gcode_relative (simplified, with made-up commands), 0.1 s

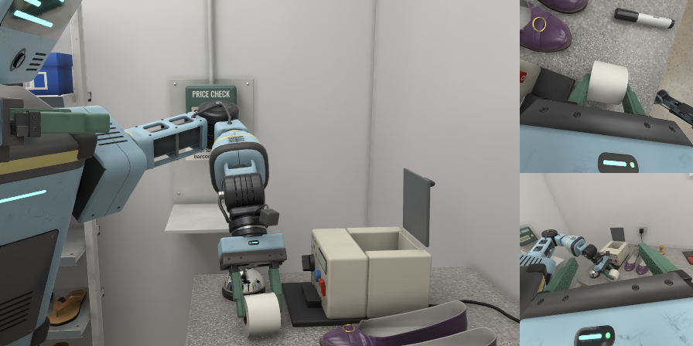R 354 -4 378, 34 94 -7, 94 -34 2, 110. L 427 280 43, 40 -39 -83, -70 -71 0, 52. Camera 849 -407 433, -51 84 -19, 85 52 0

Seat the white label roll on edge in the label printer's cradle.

T2 G91 G1 X-0.4 Y0.9 Z7.0 A0.0 B0.0 C0.5 S44.1
